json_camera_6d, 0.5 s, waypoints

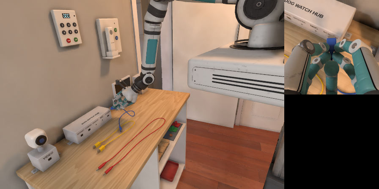R -143 72 935, -68 67 30, 61 28 74, 18, tips 0 -21 148, 21 -6 146, 7 5 145, 13 -17 94, -7 -5 144. Base. Camera 512, -9 -91 -39
{"arm": {"position": [-0.143, 0.072, 0.935], "rotation": [-0.408, -0.691, 0.597, 0.607, 0.283, 0.743], "gripper": 0.018, "thumb": [0.000, -0.021, 0.148], "index": [0.021, -0.006, 0.146], "middle": [0.007, 0.005, 0.145], "ring": [0.013, -0.017, 0.094], "little": [-0.007, -0.005, 0.144]}, "base": [0.000, 0.000, 0.000]}

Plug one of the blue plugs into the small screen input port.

{"arm": {"position": [-0.061, 0.051, 1.035], "rotation": [-0.069, -0.747, 0.661, 0.725, 0.418, 0.547], "gripper": 0.018, "thumb": [0.000, -0.021, 0.148], "index": [0.021, -0.006, 0.146], "middle": [-0.005, -0.006, 0.134], "ring": [0.013, -0.017, 0.093], "little": [0.007, 0.003, 0.134]}, "base": [0.000, 0.000, 0.000]}
